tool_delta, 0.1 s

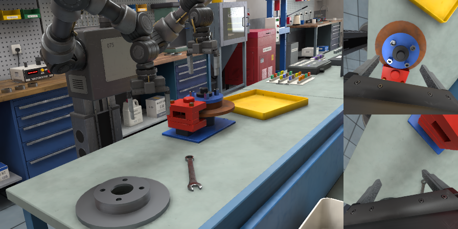R -96 320 1106, 0 100 0, 97 0 22, 110. L 109 232 1342, 0 100 0, 78 0 -63, 110. Base. Camera 459, -2 29 96, 100 7 0

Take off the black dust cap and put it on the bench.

R500501500500500500500 L499499507500499501500 B500500500
